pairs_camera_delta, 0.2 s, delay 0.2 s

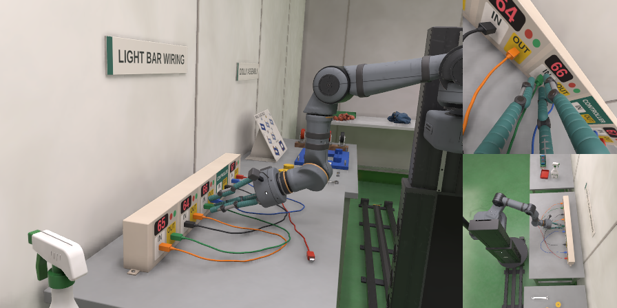R -45 144 1200, -89 31 32, -36 -93 -9, 24. Base. Camera 442, 4 -98 -21

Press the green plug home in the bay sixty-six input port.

position x=+4 y=+0 z=-2 rotation rx=+0.0 ry=-0.1 rz=+0.0 grip=+1 | base forward=+0 left=+0 turn_left=+0.0
